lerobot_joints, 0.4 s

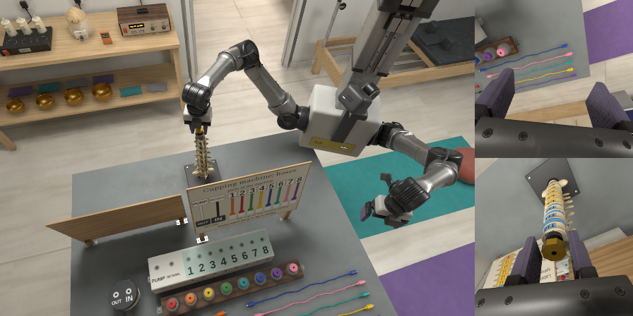R joints 8 140 -13 83 -40 95 157, 340 -577 379, 0 0 -100, -14 99 0, 37. L joints 128 12 -100 56 -57 109 -133, 560 80 393, 0 0 -100, 0 100 0, 94. Torso joints 336. Base. Camera 1003 -340 1258, -54 -7 -84, -20 98 5
{"right_j1.pos": 7.5, "right_j2.pos": 140.4, "right_j3.pos": -12.5, "right_j4.pos": 82.7, "right_j5.pos": -40.2, "right_j6.pos": 95.1, "right_j7.pos": 157.4, "right_grip.pos": 39, "left_j1.pos": 128.4, "left_j2.pos": 12.0, "left_j3.pos": -99.5, "left_j4.pos": 56.5, "left_j5.pos": -57.4, "left_j6.pos": 109.4, "left_j7.pos": -132.9, "left_grip.pos": 100, "t1.pos": 336.3, "forward.pos": 0.0, "left.pos": 0.0, "turn_left.pos": 0.0}

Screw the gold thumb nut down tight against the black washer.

{"right_j1.pos": 7.9, "right_j2.pos": 139.1, "right_j3.pos": -11.1, "right_j4.pos": 82.8, "right_j5.pos": -41.7, "right_j6.pos": 96.0, "right_j7.pos": 151.5, "right_grip.pos": 39, "left_j1.pos": 128.4, "left_j2.pos": 12.0, "left_j3.pos": -99.5, "left_j4.pos": 56.5, "left_j5.pos": -57.4, "left_j6.pos": 109.4, "left_j7.pos": -132.9, "left_grip.pos": 100, "t1.pos": 336.2, "forward.pos": -0.1, "left.pos": 0.0, "turn_left.pos": 0.0}
